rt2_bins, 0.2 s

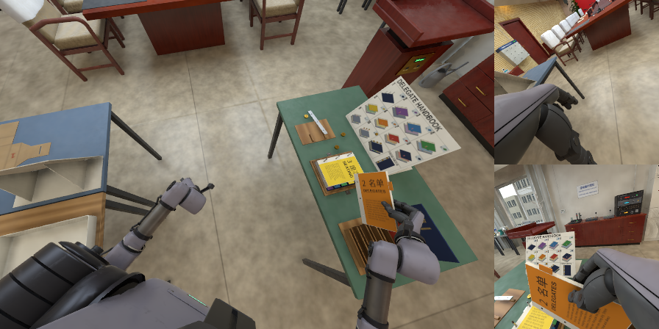R 525 -379 266, 59 42 -69, 61 -79 4, 1, tips 15 37 124, 21 54 125, 5 52 124, -11 50 122, -29 49 109. L 290 339 75, 6 -1 -100, -31 -95 -1, 96, tips 15 12 123, 26 -105 124, 5 -106 125, -16 -106 122, -40 -102 103. Base. Camera 212 25 878, 35 17 -92, 43 -90 0

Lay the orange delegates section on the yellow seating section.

0 150 143 126 161 125 108 255 128 128 128 128 128 128 128 129 129 128 128 128 128 128 128 128 128 128 128 128 128 0 128 128 128 128 128 128 128 128 128 128 128 128 128 128 128 128 128 128
